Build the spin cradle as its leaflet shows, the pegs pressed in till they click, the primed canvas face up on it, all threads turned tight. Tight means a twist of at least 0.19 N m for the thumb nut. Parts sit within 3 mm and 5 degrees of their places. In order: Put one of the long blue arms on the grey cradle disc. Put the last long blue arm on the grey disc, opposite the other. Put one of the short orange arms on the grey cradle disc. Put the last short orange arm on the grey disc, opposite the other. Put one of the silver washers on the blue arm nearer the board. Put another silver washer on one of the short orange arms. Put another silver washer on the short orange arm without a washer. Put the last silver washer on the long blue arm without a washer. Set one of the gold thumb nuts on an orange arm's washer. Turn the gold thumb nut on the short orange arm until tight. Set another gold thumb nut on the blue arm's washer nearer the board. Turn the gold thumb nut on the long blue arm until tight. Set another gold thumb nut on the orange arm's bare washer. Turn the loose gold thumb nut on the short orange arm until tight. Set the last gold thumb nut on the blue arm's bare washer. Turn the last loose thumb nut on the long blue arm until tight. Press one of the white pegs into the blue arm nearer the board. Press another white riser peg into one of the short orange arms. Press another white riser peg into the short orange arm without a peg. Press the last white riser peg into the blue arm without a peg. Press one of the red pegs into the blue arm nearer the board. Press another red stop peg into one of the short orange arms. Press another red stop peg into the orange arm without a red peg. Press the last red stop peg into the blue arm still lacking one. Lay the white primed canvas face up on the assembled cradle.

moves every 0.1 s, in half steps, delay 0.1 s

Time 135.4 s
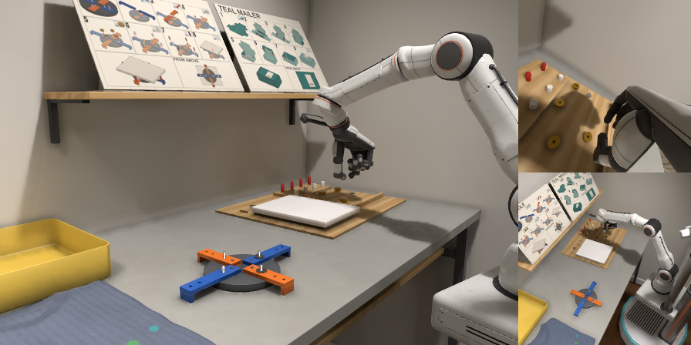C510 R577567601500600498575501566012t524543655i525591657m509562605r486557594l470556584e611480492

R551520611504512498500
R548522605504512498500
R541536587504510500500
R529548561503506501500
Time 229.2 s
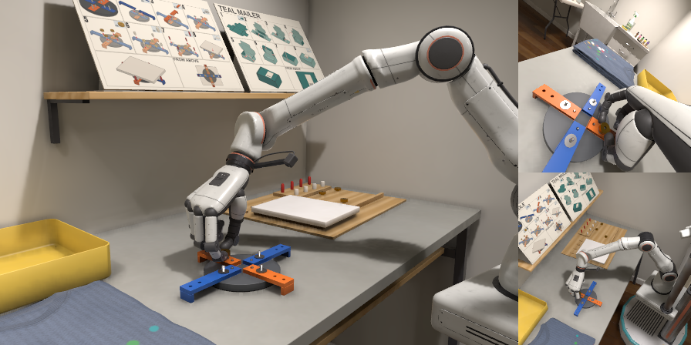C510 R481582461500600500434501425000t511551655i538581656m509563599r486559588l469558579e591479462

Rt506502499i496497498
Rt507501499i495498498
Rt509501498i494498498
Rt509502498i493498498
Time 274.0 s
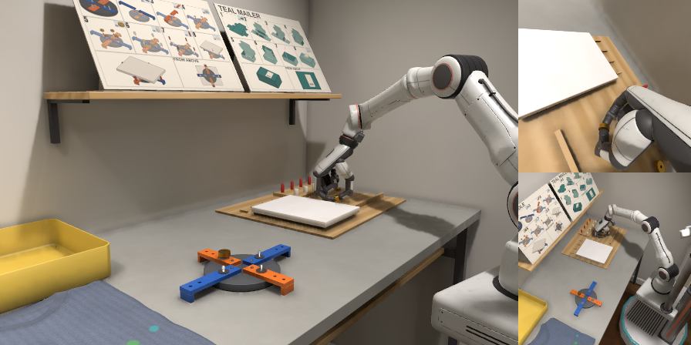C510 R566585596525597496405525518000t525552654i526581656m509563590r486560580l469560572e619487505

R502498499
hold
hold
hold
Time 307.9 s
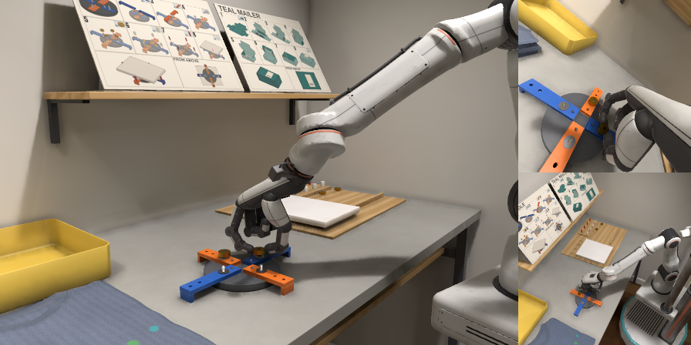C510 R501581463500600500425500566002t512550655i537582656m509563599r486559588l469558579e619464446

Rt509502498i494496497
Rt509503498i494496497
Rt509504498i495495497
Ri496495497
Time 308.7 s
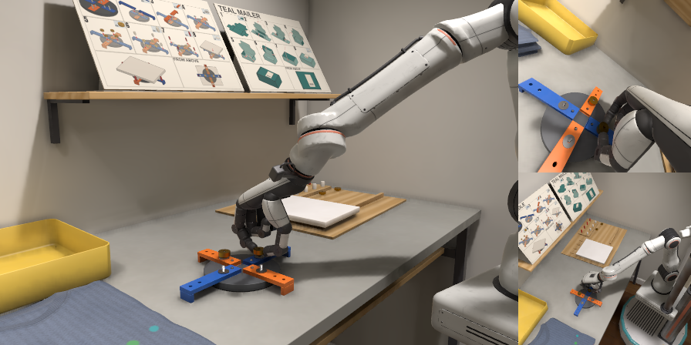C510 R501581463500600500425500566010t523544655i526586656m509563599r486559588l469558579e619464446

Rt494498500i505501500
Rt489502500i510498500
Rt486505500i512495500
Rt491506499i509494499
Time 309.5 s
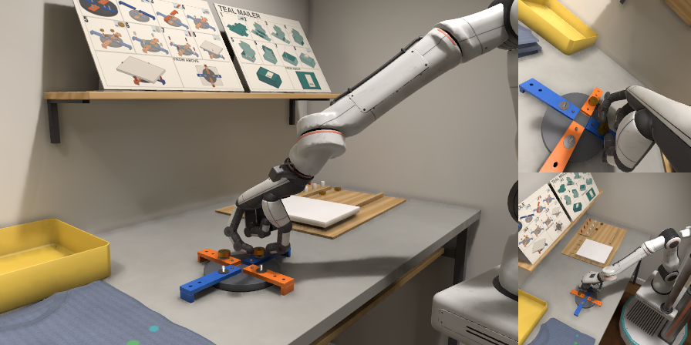C510 R501581463500600500425500566002t510550654i540582656m509563599r486559588l469558579e619464446

Rt505503499
Rt506503499i495495498
Rt507502499i495496498
Rt508502498i494496497
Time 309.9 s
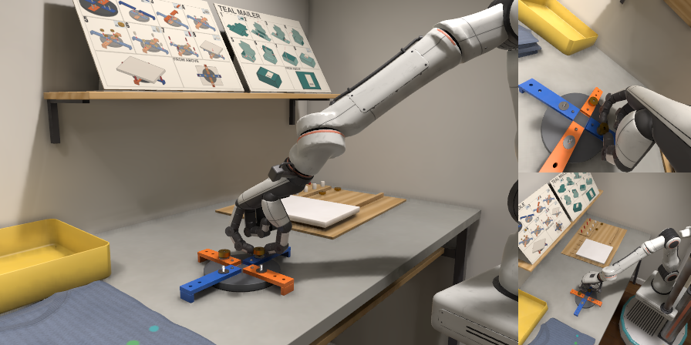C510 R501581463500600500425500566002t512550655i537582656m509563599r486559588l469558579e618464446

Rt509502498i494496497
Rt509503498i494496497
Rt508504498i495495497
Rt507505498
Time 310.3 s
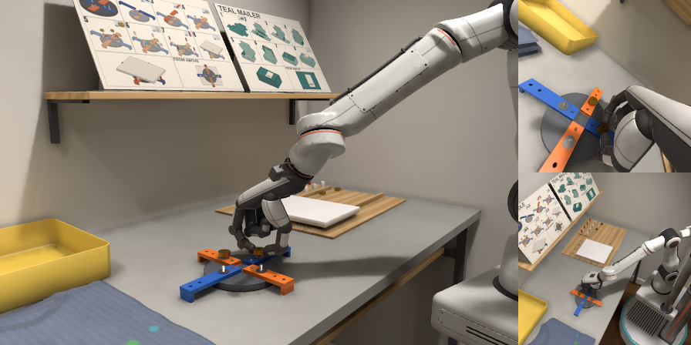C510 R501581463500600500425500566007t519546655i529585656m509563599r486559588l469558579e619464446

Rt503499500i498500500
Rt502497500i500503500
Rt501496500i501504500
Rt497497499i504503499
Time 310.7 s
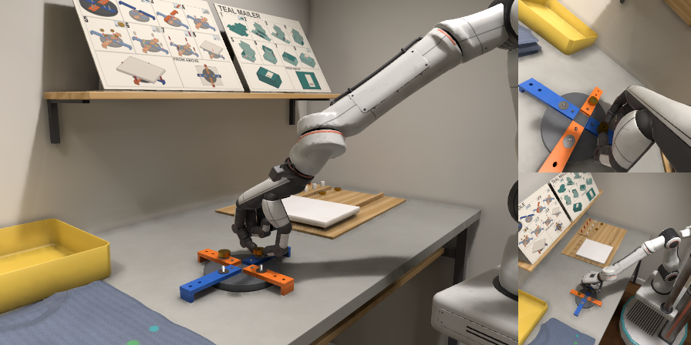C510 R501581463500600500425500566010t523543655i525587656m509563599r486559588l469558579e619464446

Rt491500500i508500500
Rt487504500i512496500
Rt488506500i511494500
Rt494506499i505494499
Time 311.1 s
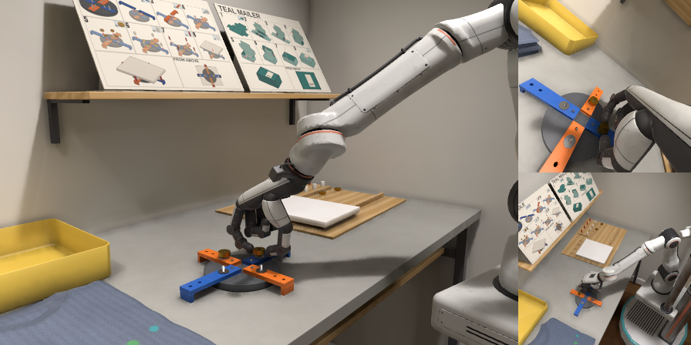C510 R501581463500600500425500566010t512544655i537586656m509563599r486559588l469558579e619464446

Rt501507499i499494499
Rt505508499i496493498
Rt506506500i495493498
hold
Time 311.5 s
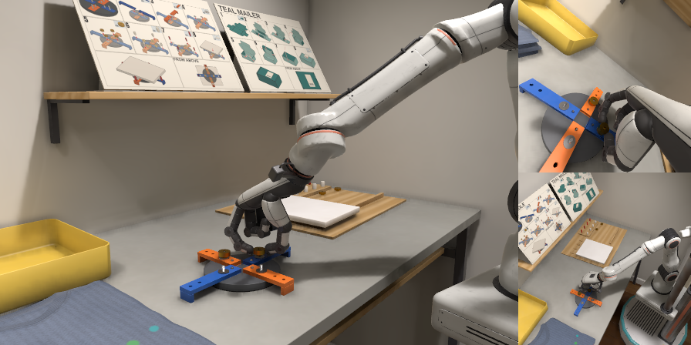C510 R501581463500600500425500566001t511550654i539582656m509563599r486559588l469558579e618464446

Rt505503499i495495498
Rt506502498i495495497
Rt508502498i495496497
Rt508502498i494496497
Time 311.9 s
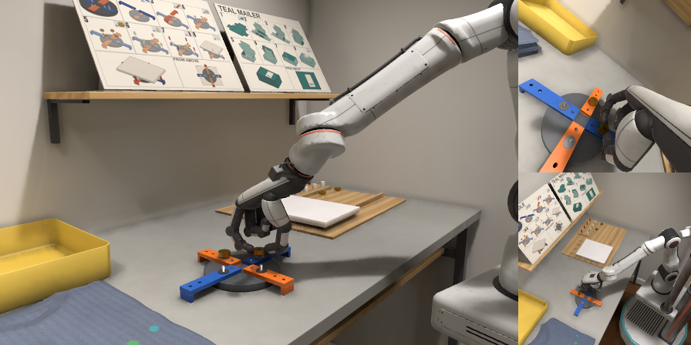C510 R501581463500600500425500566003t513549655i535583657m509563599r486559588l469558579e618464446

Rt509503498i494496497
Rt509504498i495495497
Ri496495497
Rt503500500i497500500
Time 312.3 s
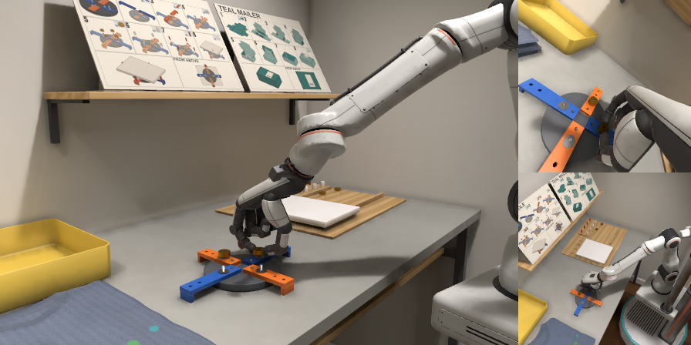C510 R501581463500600500425500566007t521546655i528585656m509563599r486559588l469558579e619464446

Rt502498500i499502500
Rt501496499i500504499
Rt499497499i502503499
Rt494499500i507501500
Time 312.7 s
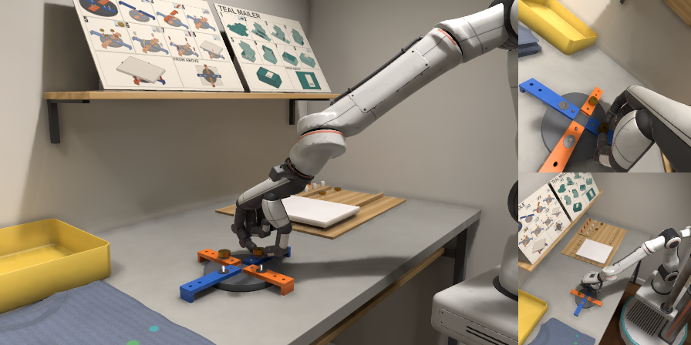C510 R501581463500600500425500566013t524542655i526588656m509563599r486559588l469558579e619464446

Rt488503500i511497500
Rt487505500i512495500
Rt491506500i507494500
Rt498506499i501494499
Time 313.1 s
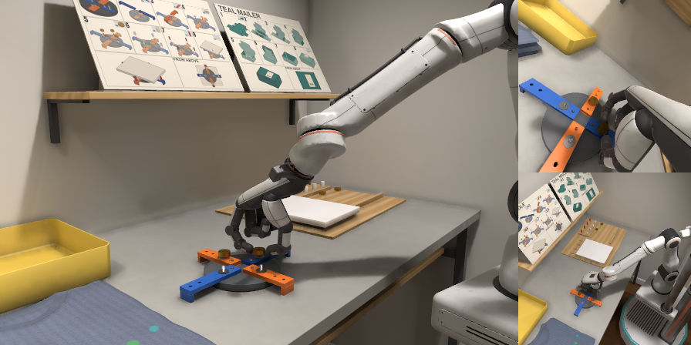C510 R501581463500600500425500566008t510545654i539585656m509563599r486559588l469558579e619464446

Rt504507499i497493498
Rt506508499i496492498
Rt505504500i496494498
Rt505503500i496495498
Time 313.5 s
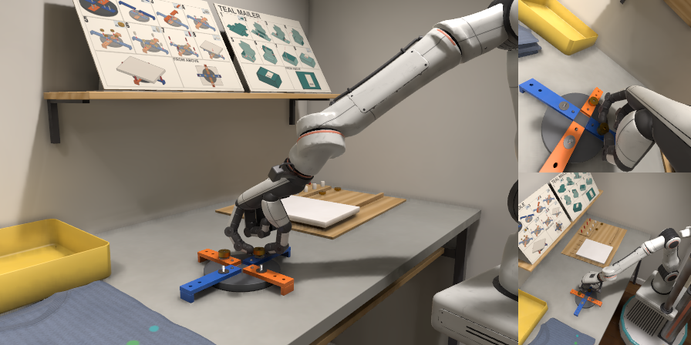C510 R501581463500600500425500566000t511551654i539581656m509563599r486559588l469558579e618464446

Rt506502499i495496497
Rt507502498i494496497
Rt508502498i494496497
Rt508503498i494496497
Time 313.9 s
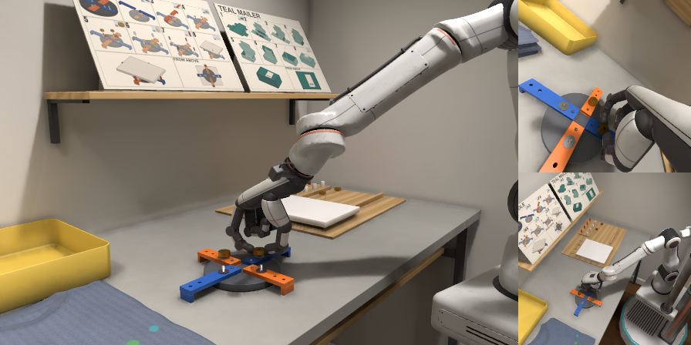C510 R501581463500600500425500566004t515548655i534584657m509563599r486559588l469558579e619464446

Rt508504498i494495497
Rt508505498i495495497
Rt507505498
Rt503499500i499501500
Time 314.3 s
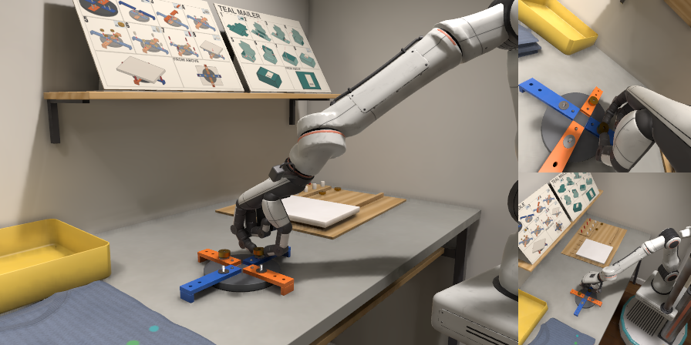C510 R501581463500600500425500566008t522545655i526585656m509563599r486559588l469558579e619464446

Rt501496500i500504500
Ri501504499
Rt496498499i505502499
Rt490501500i509499500
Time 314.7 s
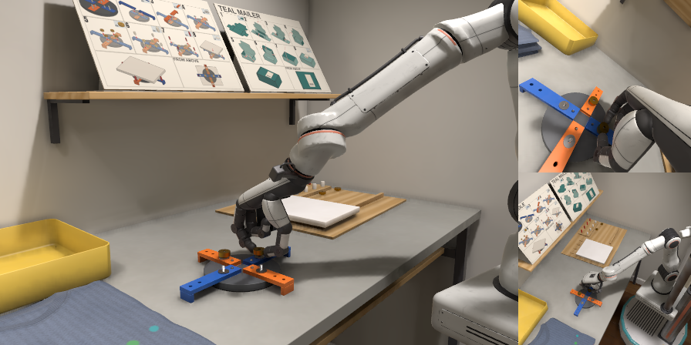C510 R501581463500600500425500566013t523541655i526589656m509563599r486559588l469558579e619464446

Rt487504500i512496500
Rt489506500i510495500
Rt495506500i504494500
Rt501507499i498493499
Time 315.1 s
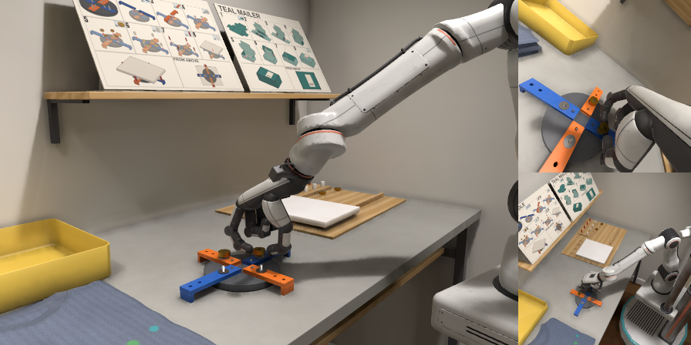C510 R501581463500600500425500566008t510545655i539585656m509563599r486559588l469558579e619464446

Rt505508499i495492498
Rt506505499
Rt505503499
R504500500t506502499i496496498
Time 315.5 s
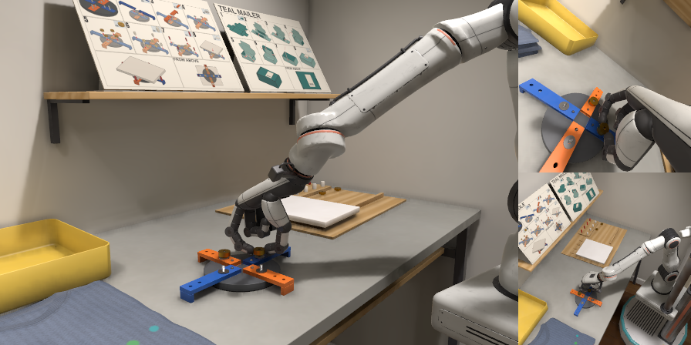C510 R501581463500600500425500566000t511551655i538581656m509563599r486559588l469558579e618464446

Rt507502498i495496497
Rt508502498i494496497
Rt508503498i494496497
Rt508503498i494496497
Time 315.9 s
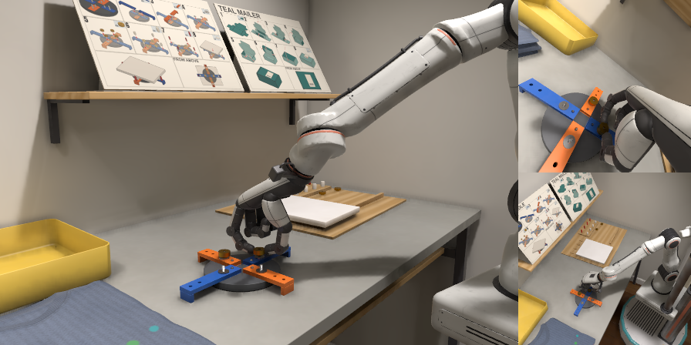C510 R501581463500600500425500566004t515548655i534583656m509563599r486559588l469558579e619464446

Rt508504498i495495497
Rt507505498i496495497
Rt504500500i498500500
Rt502497500i499503500
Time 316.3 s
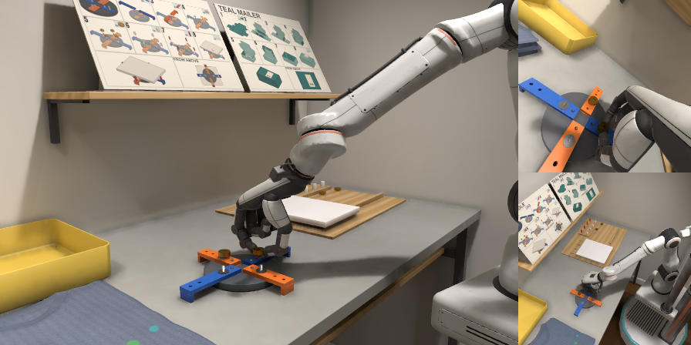C510 R501581463500600500425500566008t523545655i525585656m509563599r486559588l469558579e619464446

Rt501496500i500504500
Rt498497500i503503500
Rt492500500i508500500
Rt488503500i512497500
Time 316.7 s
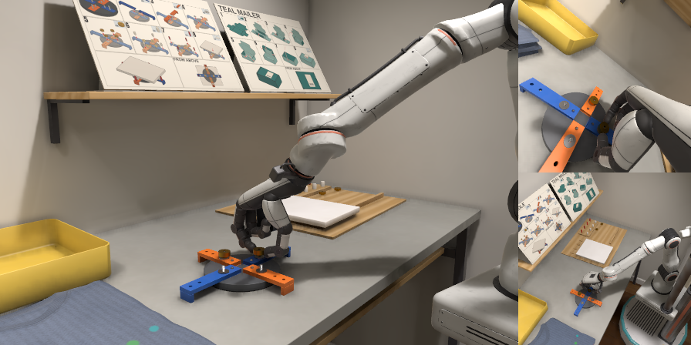C510 R501581463500600500425500566014t522541655i527589656m509563599r486559588l469558579e619464446

Rt487506500i511494500
Rt493506499i506494499
Rt499507499i500494498
Rt504507499i496493498
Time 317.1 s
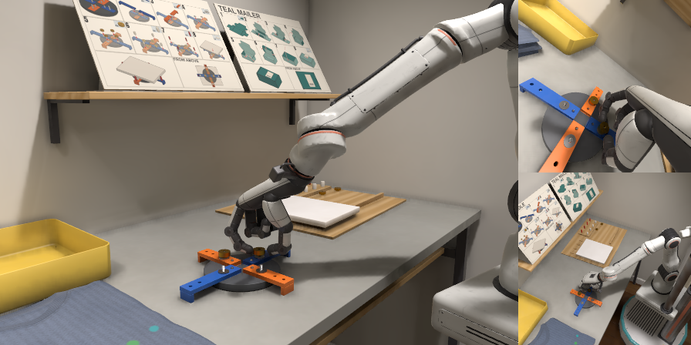C510 R501581463500600500425500566006t509546655i540584656m509563599r486559588l469558579e619464446

Rt505507499i495493498
Rt505504499
Rt505503499i496495497
Rt507502499i496496497
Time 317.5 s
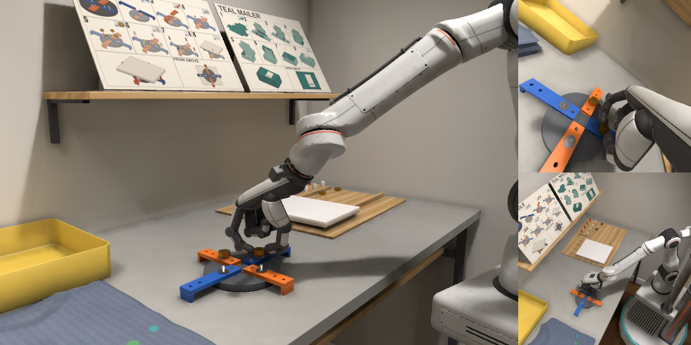C510 R501581463500600500425500566000t511551654i538581656m509563599r486559588l469558579e618464446

Rt508502499i495496497
Rt508502498i494496497
Rt509503498i494496497
Rt509504498i495495497
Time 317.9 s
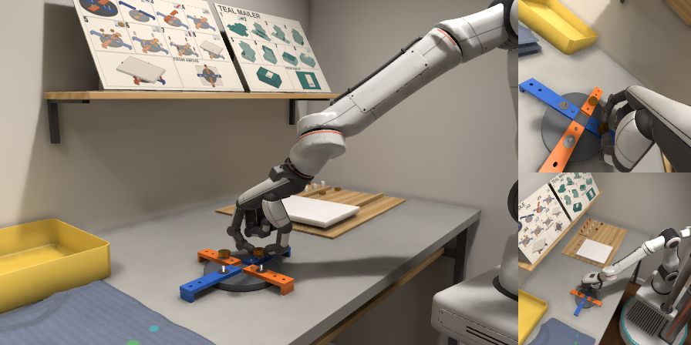C510 R501581463500600500425500566006t517547655i532584656m509563599r486559588l469558579e619464446

Rt508505498i496495497
Rt506505498
Rt502498500i498502500
Rt501495500i499505500
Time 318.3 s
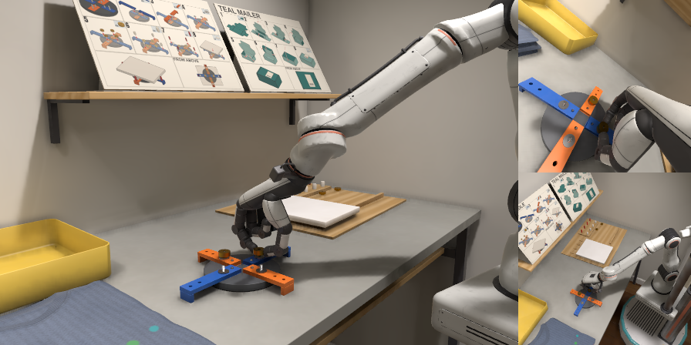C510 R501581463500600500425500567007t523545655i526585656m509563599r486559588l469558579e619464446

Rt500495500i501504500
R500498500t495498500i506502500
Rt489502500i510498500
Rt486505500i512495500
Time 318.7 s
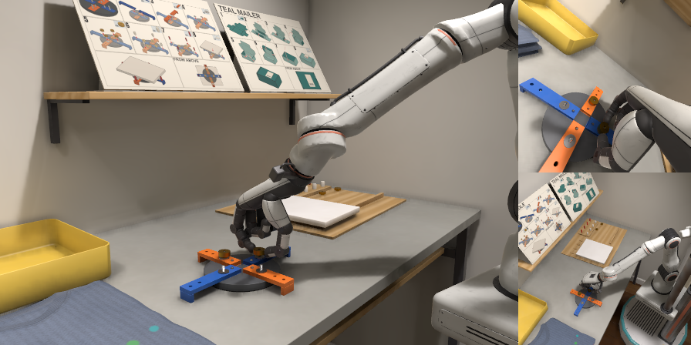C510 R501581463500600500425500566014t520541655i530589656m509563599r486559588l469558579e619464446

Rt491506500i509494500
Rt497506499i503494499
Rt503507499i498493498
Rt505508499i495492498
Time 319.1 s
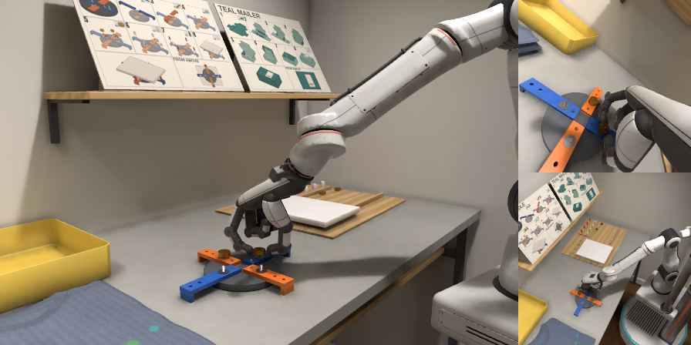C510 R501581463500600500425500566005t509547655i540583656m509563599r486559588l469558579e619464446

Rt505505499
Rt505504499i496495498
Rt506503499i496496497
Rt507502499i495496497
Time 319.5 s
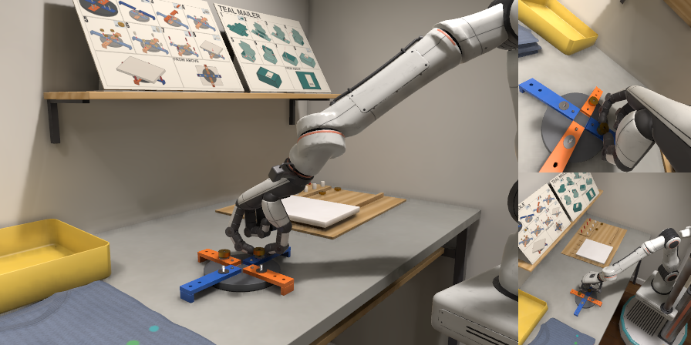C510 R501581463500600500425500566001t512550655i537581657m509563599r486559588l469558579e618464446

Rt508502498i494496497
Rt509503498i494496497
Rt509504498i494496497
Rt508504498i495495497
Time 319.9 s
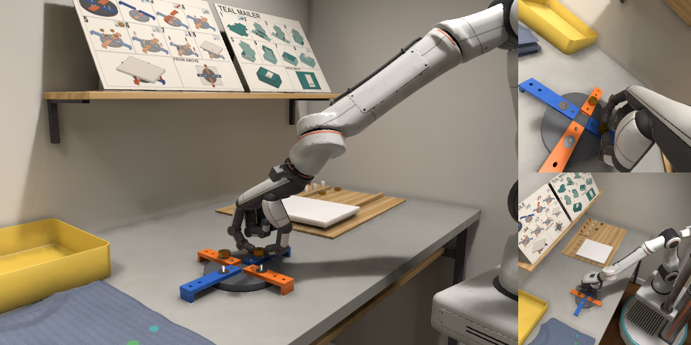C510 R501581463500600500425500566006t518547655i531584656m509563599r486559588l469558579e619464446

Rt507505498
Rt503499500i498500500
Rt502496500i499504500
Rt501495499i500505499
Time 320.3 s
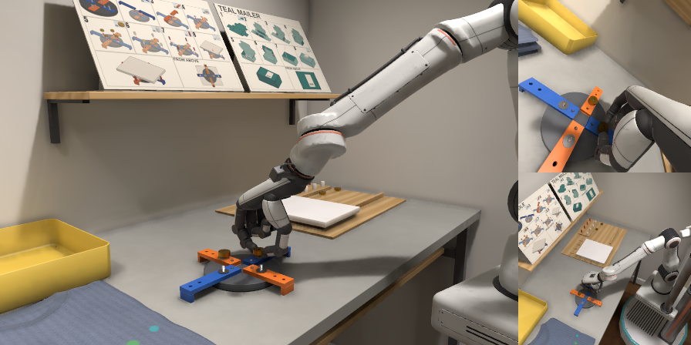C510 R501581463500600500425500566008t523545655i526585656m509563599r486559588l469558579e619464446

Rt497497499i503503499
Rt491500500i509499500
Rt487504500i512496500
Rt488506500i511494500
